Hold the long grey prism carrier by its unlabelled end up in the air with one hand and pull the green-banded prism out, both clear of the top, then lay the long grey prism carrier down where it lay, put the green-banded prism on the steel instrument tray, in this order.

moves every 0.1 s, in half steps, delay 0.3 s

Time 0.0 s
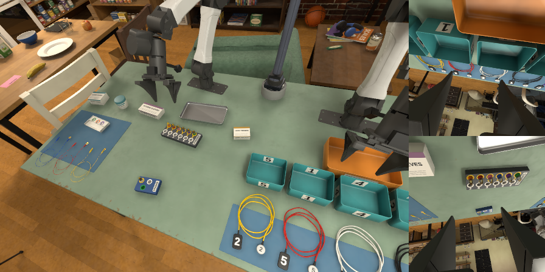C552 R444620385485580441597499475075 L579620307468584457586507450075

hold
R497504497500490500500 L487498509499510502500
R495508491503476499500 L464496526498526505500
R491514485505460498500 L436492544497546507500
R488518479505446498500 L414490560495560511500
R487524476505436498500 L401488567494568513500
R485526476503432497500 L397488572494572513500
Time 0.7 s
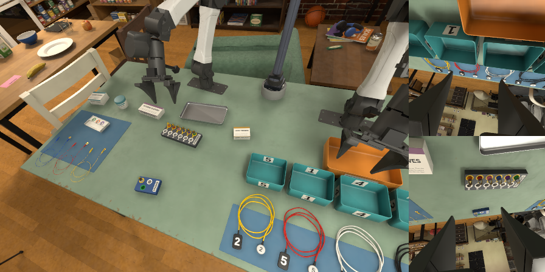C552 R443621383493581441599499488075 L573619311460583461578509438075

R485526476503430497500 L396486574492574512500
R485526476501430498500 L395484577492574514500
R484526477499430497500 L395484577492574514500
R484526477499430497500 L399486577493574515500
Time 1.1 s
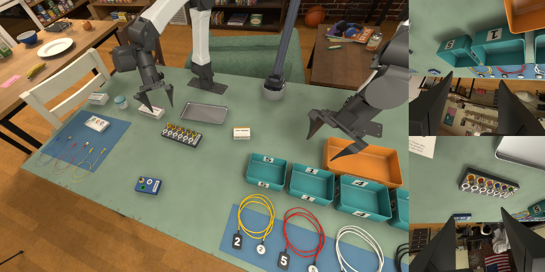C552 R440626379518582446595498530075 L554617324440578482542511410075

R483526475496430498500 L399486577491574516500
R482528477496432498500 L401486578491570516500
R483526479496438500500 L409486571491564516500
R486522483496448500500 L420488560492556514500
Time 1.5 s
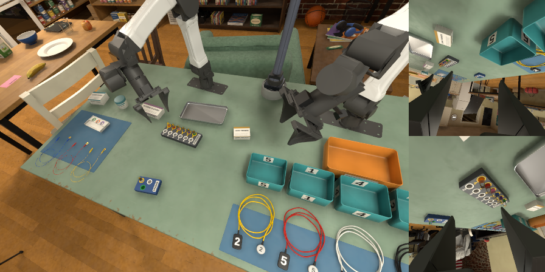C552 R436630374540582460573498569075 L535614338431572509495508400075

R490514489496464500500 L443492542495540511500
R494508495498482499500 L470496522
L488498508
R500502500
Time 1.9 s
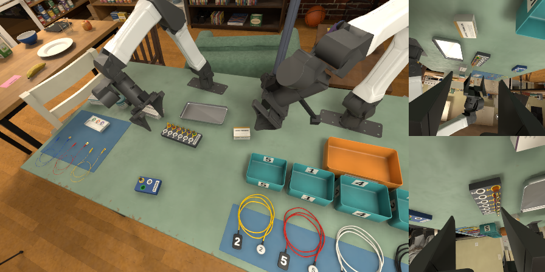C552 R434634371552581473546500589075 L521612349433568530460501408075

L496498500499502502500
R512508503502500501500
R529520504504500502500
R541534506505500502500
R545544507505500502500
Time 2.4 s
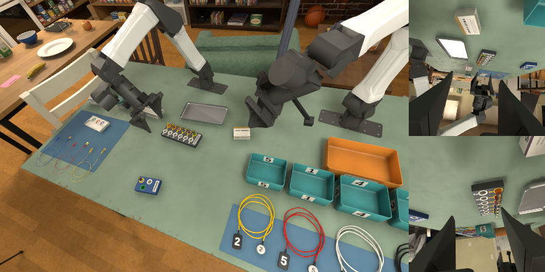C552 R434635371553581474543500590075 L520612350433567532458500409075

R537546506505502502500
R524546504
R513538501
R506528501
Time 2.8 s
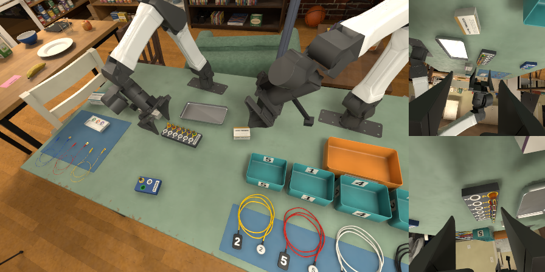C552 R441641372553582476543498590075 L520612350433567532458500409075

R502518501
hold
R499504502
R499502502502500501460
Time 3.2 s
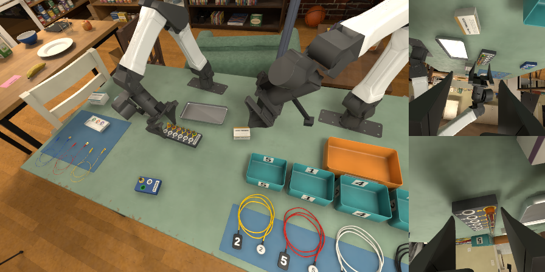C552 R444648372552582477544498590075 L520612350433567532458500409075

R499502502502500501460
R499502502500500500460
R500502500500500500490
R500502500500500500490
